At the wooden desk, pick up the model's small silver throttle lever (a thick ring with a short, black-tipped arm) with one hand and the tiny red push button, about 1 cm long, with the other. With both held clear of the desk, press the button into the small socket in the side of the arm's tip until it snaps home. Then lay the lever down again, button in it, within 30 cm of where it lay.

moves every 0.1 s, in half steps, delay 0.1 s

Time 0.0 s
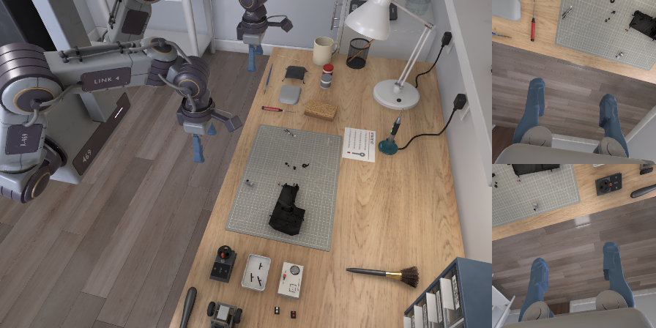C550 R471642387500600500476500403072e414574360 L500639466500600500476500403072e441576454

hold
B504502500
B514509500
B528517500
B540525500
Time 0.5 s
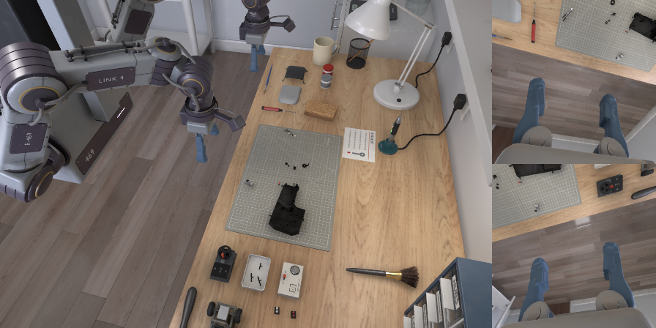C550 R474642388500600500476500403072e416574361 L504639467500600500476500403072e443575455

B548529500
B549530500
B545527500
B536522500
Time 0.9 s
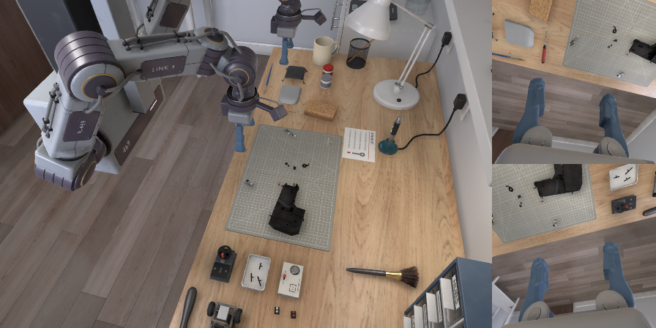C550 R496642395500600500476500403072e436574367 L526639474500600500476500403072e463576461

B523514500
hold
hold
hold
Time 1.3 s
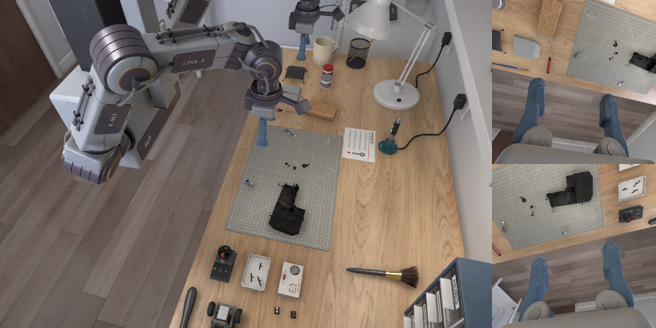C550 R505642398500600500476500403072e449574371 L535639476500600500476500403072e475576465

hold
hold
hold
hold
Le489490514
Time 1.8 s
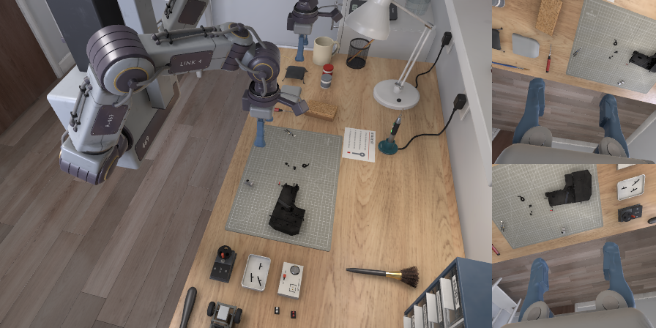C550 R505642398500600500476500403072e448574371 L534639476500600500476500403072e474576465

Le478482527
Le472478537
Le474480541
Le479484541
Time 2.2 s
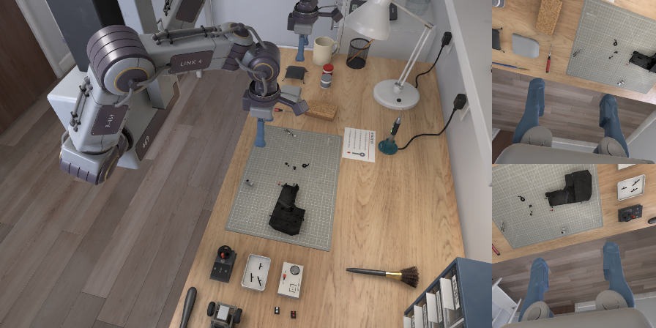C550 R505642398500600500476500403072e448574371 L534639476500600500476500403072e472573468

Le483488541
Le489492543
Le495496542
Le501500543
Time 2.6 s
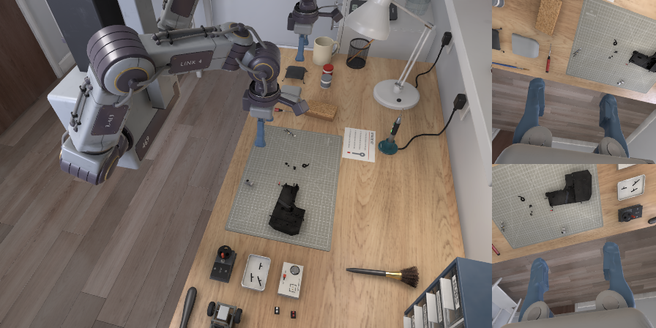C550 R505642398500600500476500403072e448574371 L534639476500600500476500403072e469571476

Le507504542
Le514508542
Le519514541
R498508496500502500460 L496508491502500501460
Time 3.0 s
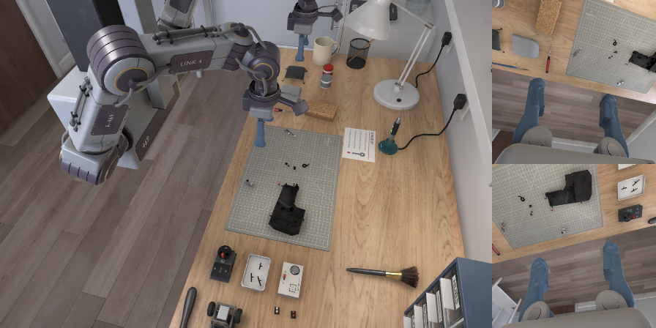C550 R505642398500600500476500403072e448574371 L534639476500600500475500403072e470571483

R494520491500506500460 L493522474502500501460e518512521
R488532485500508500460 L487538456502502501460
R485540483500510500460 L483546444500502500460
R483546482500510500467 L481552441500502500463
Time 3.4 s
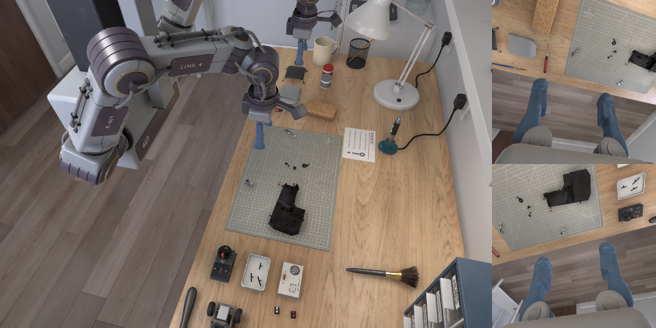C550 R504645396500600500473500404059e448574369 L533642473500600500475500403061e473573487

R482550479500512500500 L478554434
R482554477500512500500 L477558428498502499500
R480558476500512500500 L476564421
R478562474500510500500 L475570416498502499500
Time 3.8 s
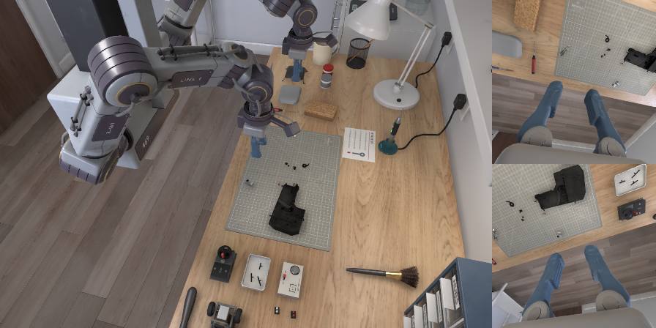C550 R501652394500600500468500405028e450576364 L530650464500600501474501403030e476575486

R477568473500510500500 L471574411500504500500
R476570471500510500500 L472578406
R475572468500512500500 L471580404
R475572468500512500500 L471582404497502501500
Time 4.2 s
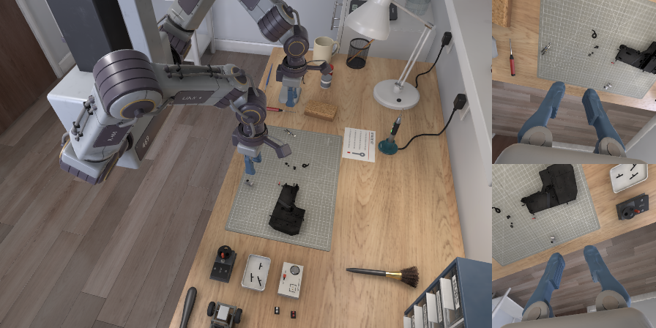C550 R497664389500600500461500408026e452578359 L525663448500600501472501404024e482579481

R476572471500512500500 L472584406497502501500
R475570472500510500500 L471584411
R477566473500510500500 L475584416498502499500
R478562472500512500500 L477582424498504499500
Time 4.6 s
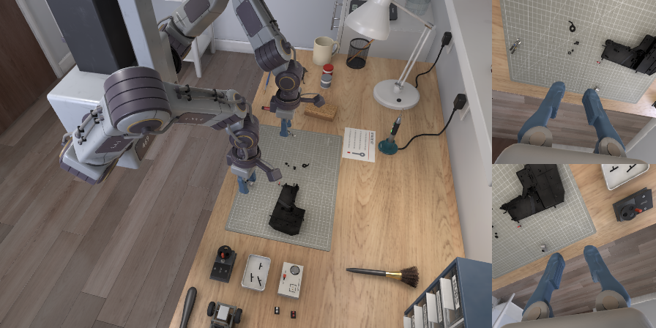C550 R493676384500600500455500411026e456582355 L521677432500600501471500404024e489586470

R478558474500512500500 L482580432
R480554476500512500500 L486578444
R482550479500510500500 L491576459498502499500
R484546480500510500500 L497576472
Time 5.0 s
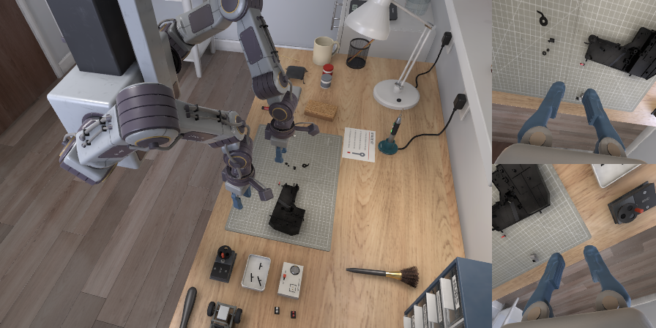C550 R490686379500600500449500414026e459587352 L517691420500600500470500405024e493595459

R485544483500510500500 L502574482500502500500
R488534485500510500500 L503560488
L502538494
R498508496
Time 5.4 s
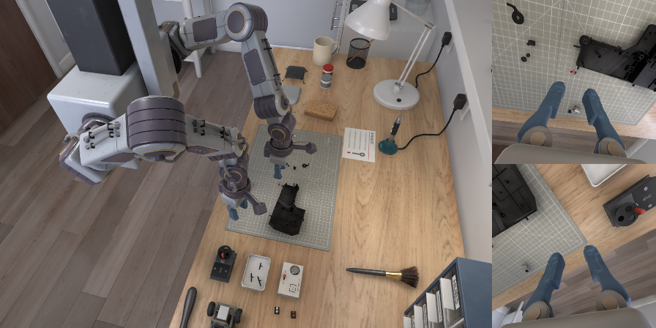C550 R487693376499600500445500417026e462591350 L517702416500600500469500405024e496604453

L502504501
hold
hold
R500500500 L500520507500496500500
L500542512500494500500
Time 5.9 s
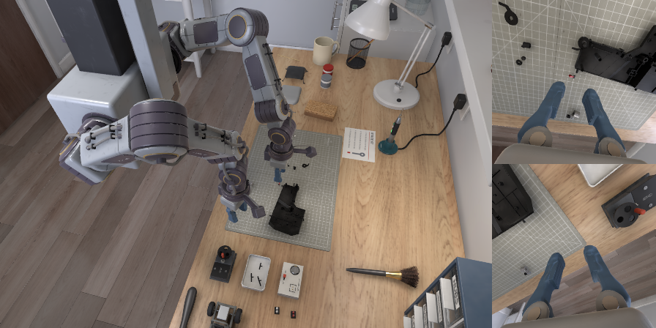C550 R487695376499600500443500418026e463592349 L517705415500600500469500405024e496606452

L501560513
L501562510
L500548504
L499532502
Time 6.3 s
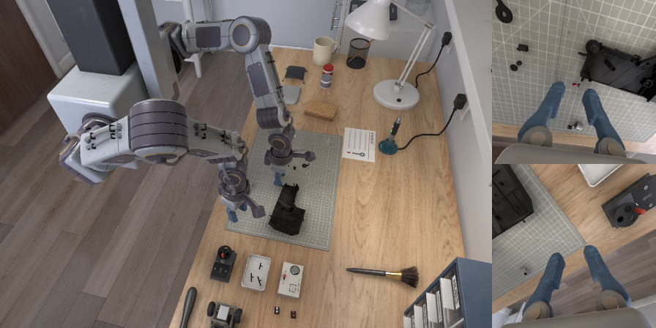C550 R487695376500600500443500418026e463592349 L517712417500600500471500404024e498612451

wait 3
L500502500
L500500500
L501498506
L504498512
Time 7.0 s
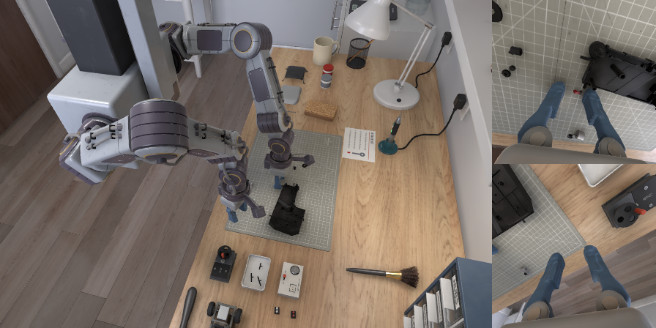C550 R487695376500600500443500418026e463592349 L517716418500600500471500404024e498614451

L506498520
L508500524
L507500526
L508502529
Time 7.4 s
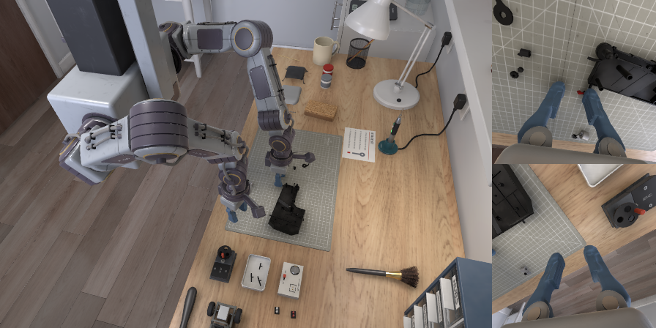C550 R487695376500600500443500418026e463592349 L517716419500600500471500404024e499613453

L506502528
L506502525
L504498517
L501494506
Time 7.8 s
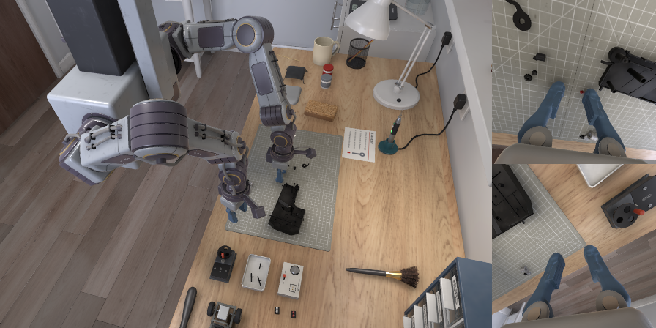C550 R487695375500600500443500418026e463592349 L519716424500600499471499404024e500612456

L501490491
L502486478500506500488
L504490479500538500500
L503494488500574500500
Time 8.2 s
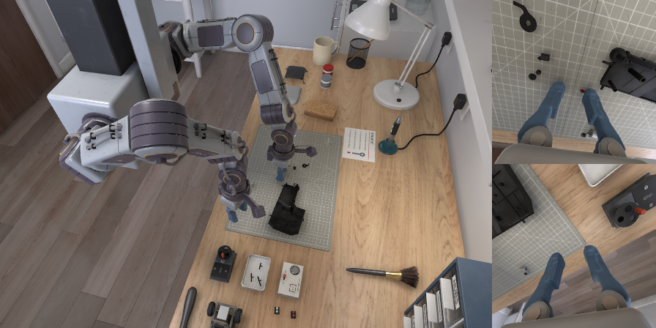C550 R487695376500600500443500418026e463592349 L519714423500600500471500404024e499611455

L502498497500602500500
L501500498500614500500
L500500500500618500500e485490479
L500500500500618500500
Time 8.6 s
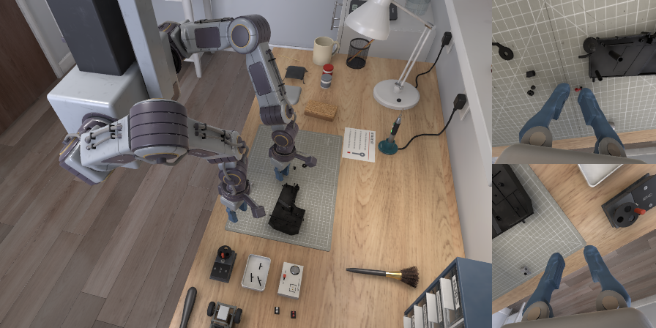C550 R487695376500600500443500418026e463592349 L520714421500600500429500430012e497609451

L499500502500618500500
L500500500500618500500e489494484
L500500500500618500500e494496491
L500500500498612499500e498498499
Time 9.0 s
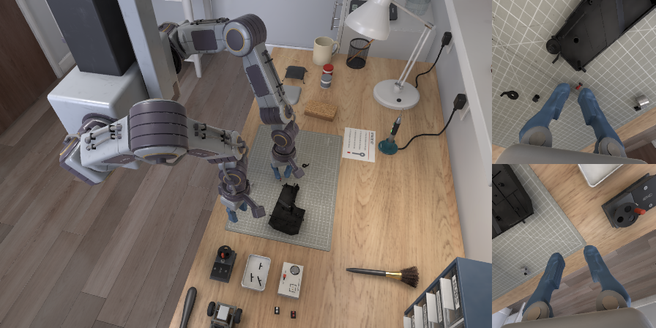C550 R487695376500600500443500418026e462592349 L519714422500600500400500491012e494608447

L500500500498580499500
hold
hold
L500500500
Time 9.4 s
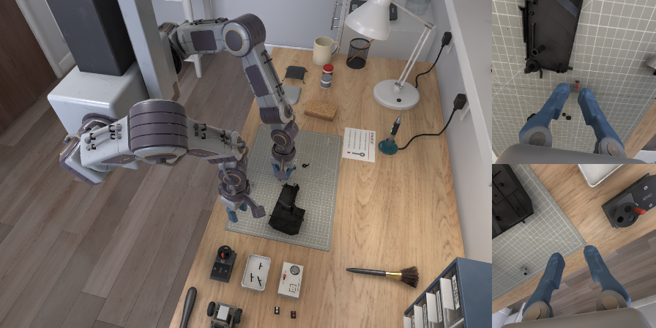C550 R487695376500600500443500418026e462592349 L519714422500600500409500541012e494608447

hold
hold
L496504495500486500500
L491510492500474500500
L491514492500476500500
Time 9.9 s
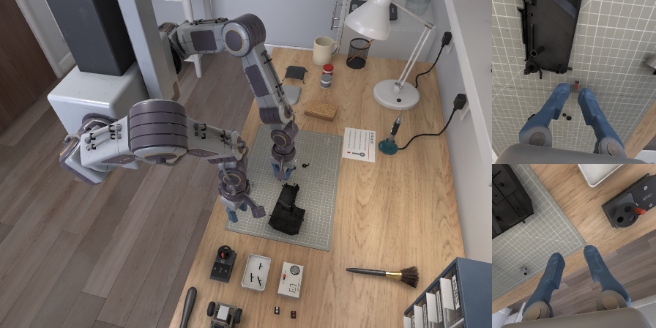C550 R487695376500600500443500418026e462592349 L519714421500600499408500539012e494608447

L493514496
L497512498
L498508499500498500500
hold
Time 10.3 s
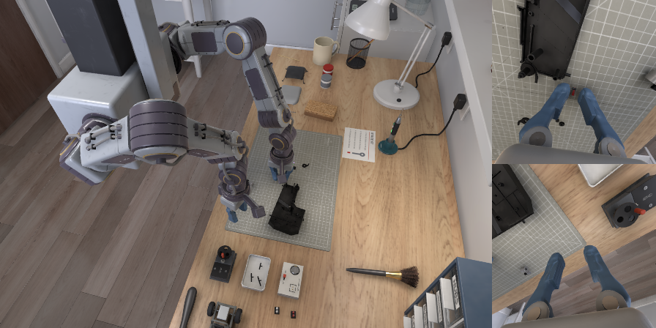C550 R487695376500600500443500418026e462592349 L518716420500600500405500531012e494610447

hold
hold
L500502500500500500488
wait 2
L501502498
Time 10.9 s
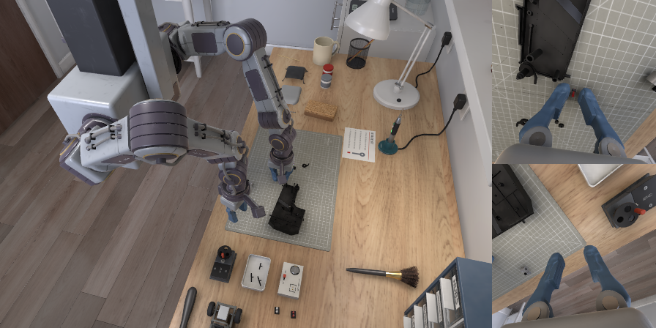C550 R487695376500600500443500418026e462592349 L518717420500600500405500530010e495610446

hold
hold
hold
hold
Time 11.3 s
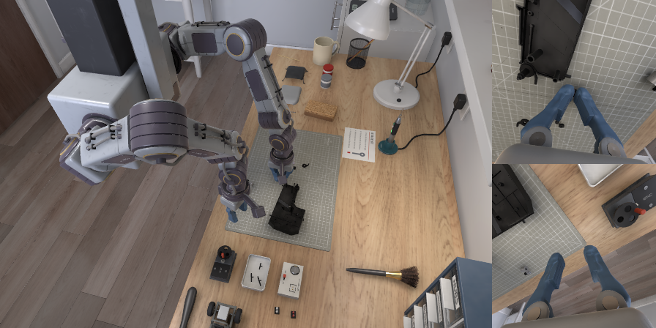C550 R487695376500600500443500418026e462592349 L518717420500600500405500530001e494611446

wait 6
L500498500
L500492500
L500490500
hold
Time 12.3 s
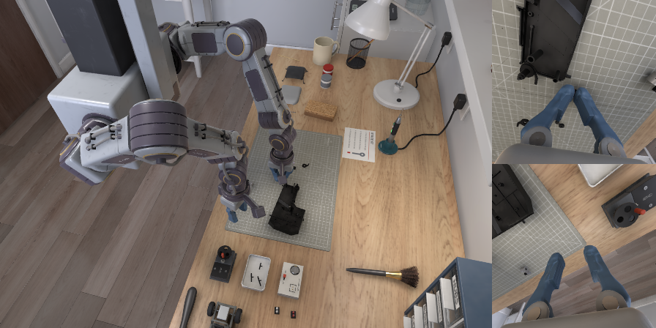C550 R487695376500600500443500418026e462592349 L518716420500600500405500531001e494610446

hold
hold
L499490502498488506500
L499480502497476512500
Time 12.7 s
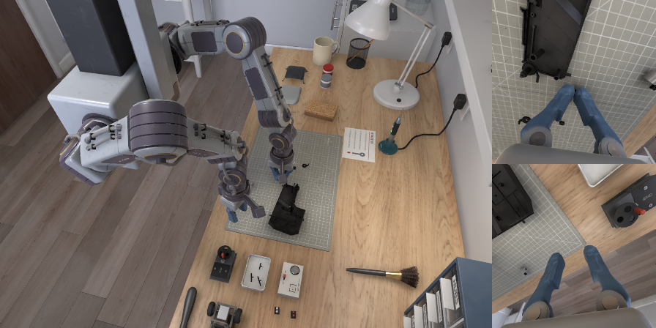C550 R487695376500600500443500418026e462592349 L518715420500600500405500530001e494609447

L499472502497464517500
R501500503 L499468502497462519500
R504502517 L498466503496460521500
R507504533 L498462503494462520500
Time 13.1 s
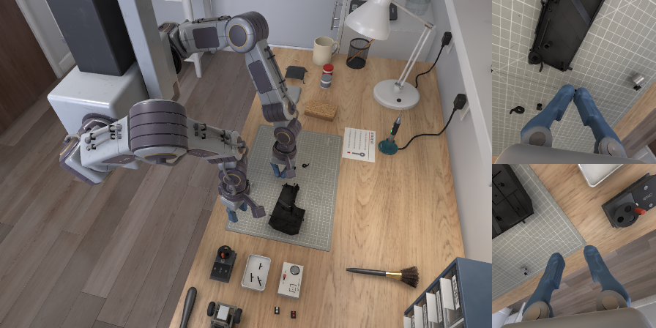C550 R487695376500600500443500418026e462592349 L518711420491600497401492512001e496608451

R513506551 L499460509494462520500
R515508559 L498458511495462518500
R515508566 L498458518497462519500
R518510573 L495458523494462520500
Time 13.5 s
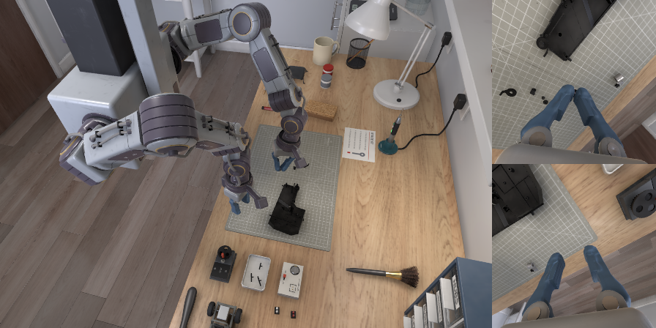C550 R489696384499600500443499418026e465593354 L517704422482598491402481490001e498605458

R518510580501500498500 L494460529494462520500
R519512586 L494462532494460520500
R520512588 L496466533496462521500
R520516588 L496468533496462521500
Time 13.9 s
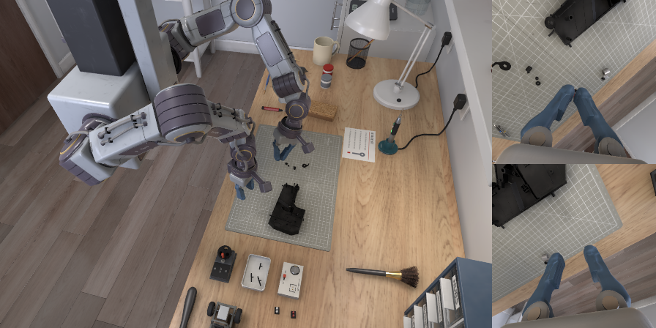C550 R492698397500600500443500418026e469596364 L517697426474595483410470469001e499602468

R520520584 L496472533494462520500
R517526574 L495474530495460518500
R515536559 L496478528495462518500e501504567
R509544541e519552531 L496478526497462519500
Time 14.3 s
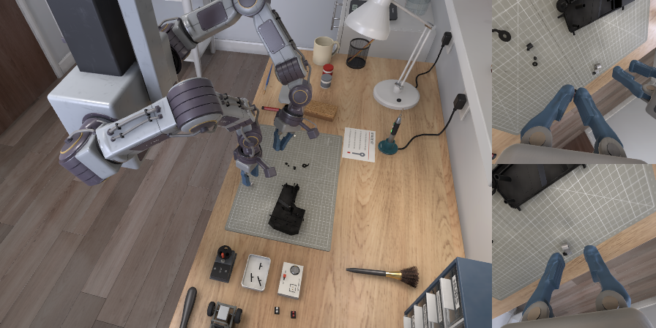C550 R495701409500600500443500418026e472601375 L516693431469592475421460453001e499600478

R507550523e520556513 L497480524494462520500
R501548510e518552502 L497482519495464518500
R499534502 L499488513496474514500
R501518498
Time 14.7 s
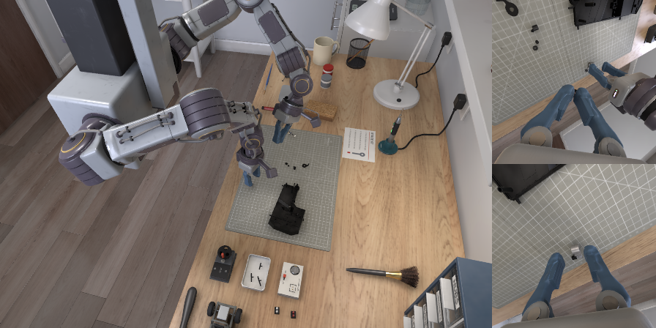C550 R496709415500600500443500418026e475610379 L515689435465587465439451438001e499601489

R501506498
hold
hold
hold
R498510499
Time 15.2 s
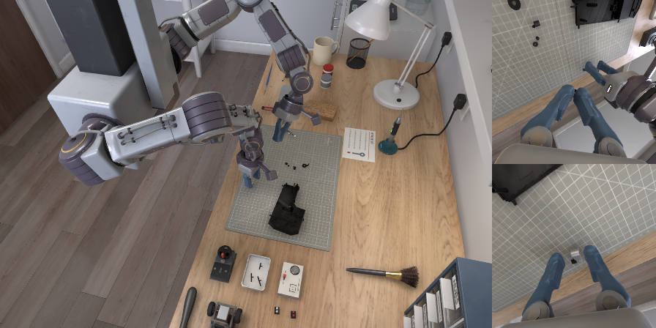C550 R496711415500600500443500418026e476612379 L515689436465586462444448435001e498602491

R497520501500498500500e506520499
R497528501e508530498
R497528501e509532494
R498520499
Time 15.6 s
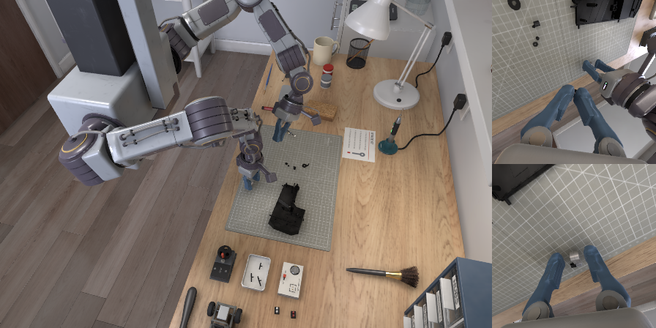C550 R496714415500600500444500417026e477615379 L515689436465586463444449435001e498602491

hold
hold
R500500500500500500474
hold
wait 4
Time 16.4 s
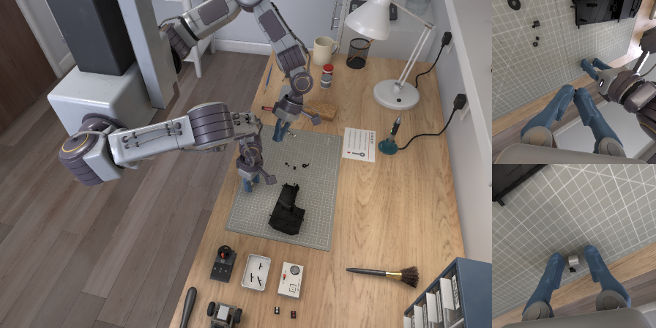C550 R496716415500600500444500417026e477618379 L515689436465586463444448435001e499602491

hold
hold
hold
hold
